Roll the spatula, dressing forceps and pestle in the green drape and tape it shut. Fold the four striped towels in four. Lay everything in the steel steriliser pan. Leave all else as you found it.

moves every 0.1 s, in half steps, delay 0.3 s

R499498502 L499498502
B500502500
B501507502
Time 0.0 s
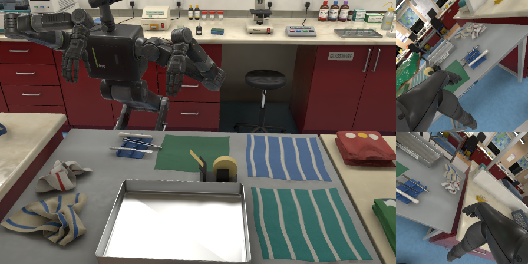C530 R384621573500600500479500402096t515488623i521606624m504606625r487607622l472604602e311581611 L476640584500600500521500598096t515512623i521394624m504394625r487393622l472396602e521651639

B501515503
B502523505
B502530506
B503536508
B503542509
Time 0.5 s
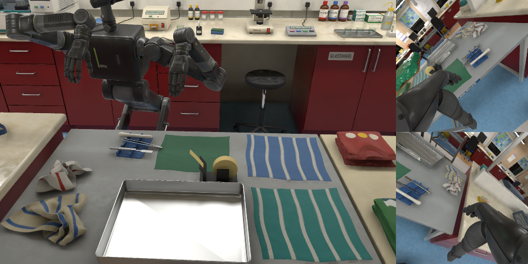C530 R388621572500600500480500402096t515488623i521606624m504606625r487607622l472604602e314581609 L480640584500600500520500598096t515512623i521394624m504394625r487393622l472396602e524651639

B503548510
B503553511
B504557512
R501498503 B504559513
B504562513
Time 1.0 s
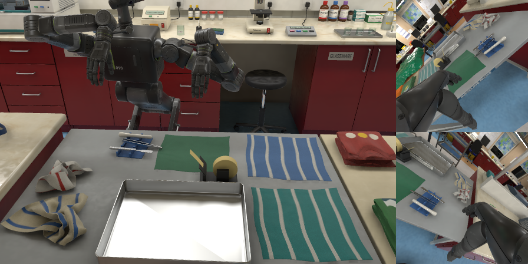C530 R414621566500600500483500401096t515488623i521606624m504606625r487607622l472604602e336581601 L505640580500600500517500599096t515512623i521394624m504394625r487393622l472396602e545651637

B504562513
B504563513
B504563514
B504560513
L496496502 B504558513
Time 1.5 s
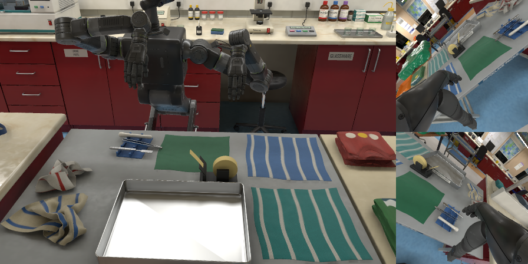C530 R451621558500600500488500401096t515488623i521606624m504606625r487607622l472604602e372581590 L542641577499600500512500599096t515512623i521394624m504394625r487393622l472396602e578651636

B504554512
B504551511
B503545509
B503540508
B503534507
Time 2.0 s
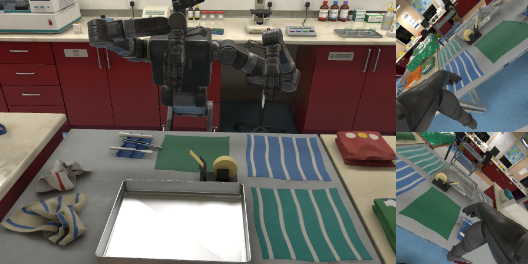C530 R488621553500600500493500400096t515488623i521606624m504606625r487607622l472604602e407581580 L578640576499600500507500600096t515512623i521394624m504394625r487393622l472396602e612651636

B502527506
B501519504
B501512503
hold
hold
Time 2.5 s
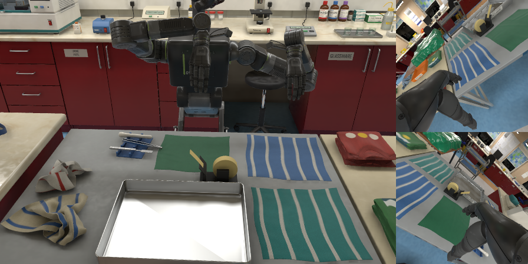C530 R510621550500600500495500400096t515488623i521606624m504606625r487607622l472604602e430581575 L599641576499600500505500600096t515512623i521394624m504394625r487393622l472396602e633650637

hold
hold
hold
hold
Rr500499500
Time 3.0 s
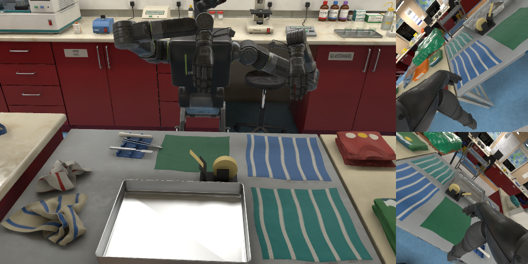C530 R511621550500600500496500400096t515488623i521606624m504606625r487607622l472604602e433581574 L600640576500600500504500600096t515512623i521394624m504394625r487393622l472396602e636651637

Ri501500500m501500500r500480501l501492504
Ri502500500m502500500r501448487l503463506
Ri502500500r502438457l507439486
Rr502460448l506448460
Rr502488462l504475456
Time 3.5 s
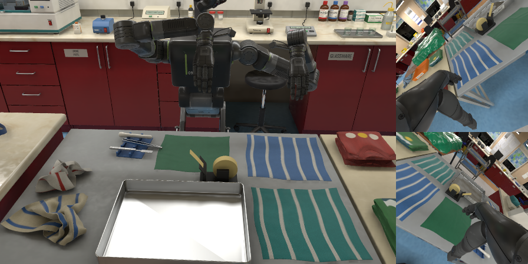C530 R512621550500600500496500400096t515488623i522605624m505606625r487592623l472598605e434581574 L601640576499600500504500600096t515512623i521394624m504394625r487393622l472396602e636651637

Rr501499488l500497472
Rr500500498l500500492
R495498501t500501500m500499500r500500498l501500498
R488498497r500500498l501500498
R478498494t500502501i500498501m500497500r500500497
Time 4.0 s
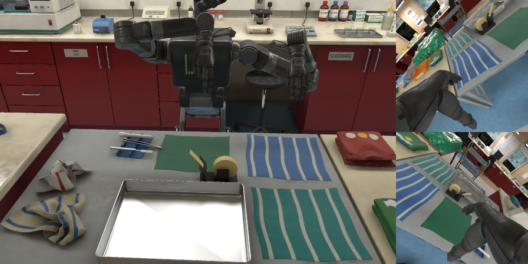C530 R512621550500600500496500400096t515488623i523606624m506606625r490540569l478539562e434581574 L601640576499600500504500600096t515512623i521394624m504394625r487393622l472396602e636651637

R467500490500502500500
R453502485t500504501i500495501
R442506480500502500500t500505501i500498500
R432508477500504500500t500511502i500496501m500496500r500501499l500501499
R429512475t500503500i501497500m500495500r500501500l500501500
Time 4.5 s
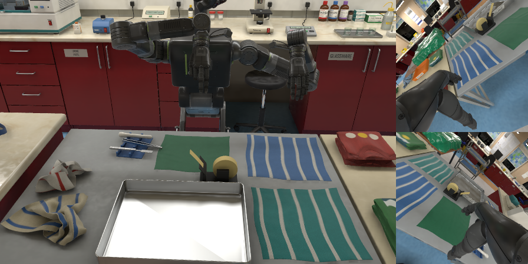C530 R506621548500600500495500400096t515491624i523602625m506603625r490540566l479539560e428583575 L601640576499600500504500600096t515512623i521394624m504394625r487393622l472396602e636651637

R430514473500504500500t500503500i501495500m500495500
R432518474m501495500r500500501
R432520474500504500500t500503500i500496500m501495500
R433522475t500503500i500496500m500495500
R433524475498504499500t500504500i500498500m500497500r500500499
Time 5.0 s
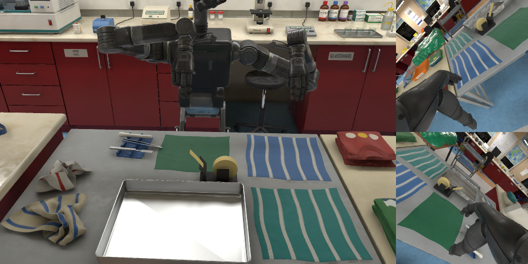C530 R491624542500600500492500400084t515498625i524596626m506598625r490541566l479539560e417587578 L601640576499600500504500600096t515512623i521394624m504394625r487393622l472396602e636651637

R435526476t500517501i499492501m500492500r500500497l500500498
R435528476500504500500t500502500i500496500m500496500r500499500l500499500
R437530477t500500499m500495500r500500501
R438532476500504500500t500497499i500499499m500495500l500500501
R438534476t500501499i500497500
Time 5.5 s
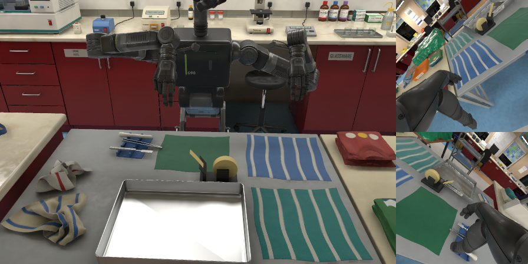C530 R476630535500600500490500401065t515509626i523589626m506589625r490540565l479539559e403594582 L601640576499600500504500600096t515512623i521394624m504394625r487393622l472396602e636651637

R440536477500504500500t500504500i500496500m500495500
R440536477t500504500i500495500m500496500
R442536476497504501500t500505500i500496500m500495500
R442536476497504501500t500504500i500495500m500496500
R442538476t500504500i500495500m500495500e474516524
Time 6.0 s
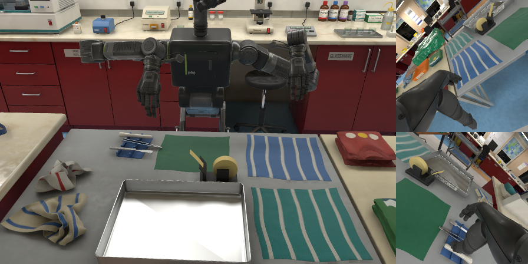C530 R461639529500600501487501401060t515509624i524585626m506582625r490540566l479539560e394601588 L601640576499600500504500600096t515512623i521394624m504394625r487393622l472396602e636651637

R441540478500502500500t500504500i500495500e478518522
R444540477t500504500i500495500m500496500
R447548479500502500500t500504500i500495500m500497500
R450550478t500504500i500495500m500496500
R457550482t500504500
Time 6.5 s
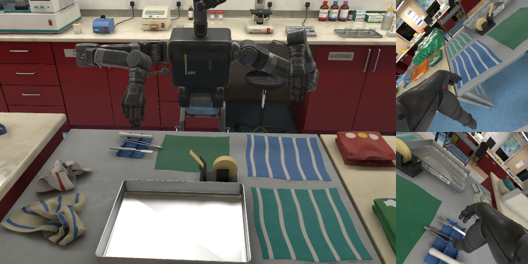C530 R447649522500600500485500401046t515515624i524577626m506575625r490540566l479539560e387607593 L601640576499600500504500600096t515512623i521394624m504394625r487393622l472396602e636651637

R463544484t500504500i500498500
R472534489t500505499i500497499m500497499r500500499
R481526493t500511498i500494499m500494499r500500497l500500498
R488512497t500501500i500499500m500499500r499500500l501500500
R496504500i500502501m500502501r500500501
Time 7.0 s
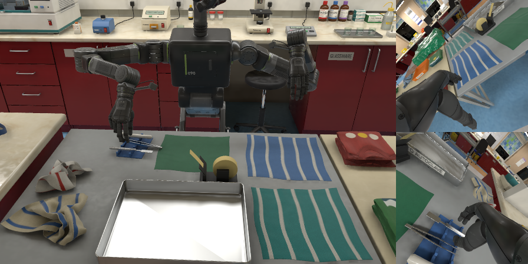C530 R436661517500600500484500401035t515521624i524571625m506571625r490540566l479539560e383613597 L601640576499600500504500600096t515512623i521394624m504394625r487393622l472396602e636651637

Rl500500501
Rm500502500
hold
hold
hold
R499496502
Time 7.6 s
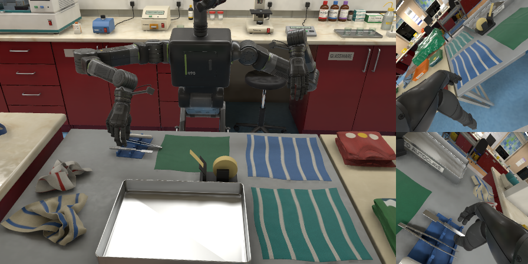C530 R434664516500600500484500401032t515523624i524570626m506571625r490540566l478539560e383615598 L601640576499600500504500600096t515512623i521394624m504394625r487393622l472396602e636651637

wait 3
R498500503
R498506503t500501500i500499500
R499512502m500499500
R499518502m500498500
R499520502t500504499i500497499
R499524502t500501500i500499500
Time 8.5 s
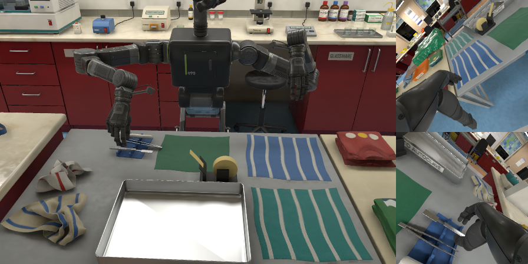C530 R434664516500600500484500401032t515523624i524570626m506571625r490540566l478539560e383615598 L601640576499600500504500600096t515512623i521394624m504394625r487393622l472396602e636651637

R499522502t500503500i500498500m500499500
R499520502t500500501i500501500
R499514502t500502500i500498500m500498500
R499510502t499499500i500501500m500500501
R499504502m500501500
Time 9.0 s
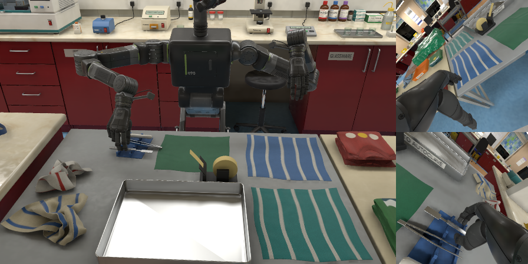C530 R434669516500600500484500401027t515526624i524568626m506569625r490540566l478539560e383617598 L601640576499600500504500600096t515512623i521394624m504394625r487393622l472396602e636651637

Ri500501500m500501500
hold
hold
Rt500505500i500495500m500495500
R500500500
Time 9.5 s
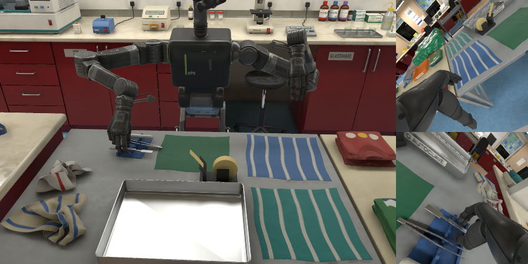C530 R434672516500600500484500401028t515526624i524568625m506568625r490540566l478539560e383618598 L601640576499600500504500600096t515512623i521394624m504394625r487393622l472396602e636651637

Rt500505500i500494500m500495500
Rt500504500i500494500m500495500
Rt500504500i500494500m500495500
Rt500504500i500494500m500495500
Rt500504500i500500499m500495500
Rt500500499i500499500m500499500
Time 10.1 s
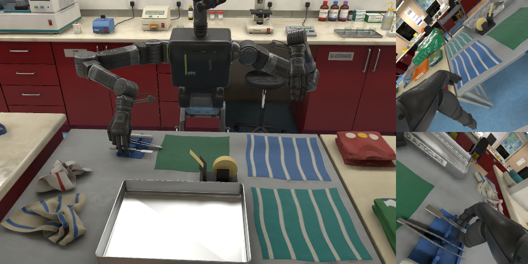C530 R434672516500600500484500401014t515532624i524560626m506561625r490540566l478539560e383618598 L601640576499600500504500600096t515512623i521394624m504394625r487393622l472396602e636651637

R499496502t501506498i499496498m500497498r500500499
R499492502t501511496i499493498m499495497r500500497l501500497
R501484503t501515495i499492497m499494496
R502478504498502499500i499493498m500494497r500500497
R501476505r500500497l501500497
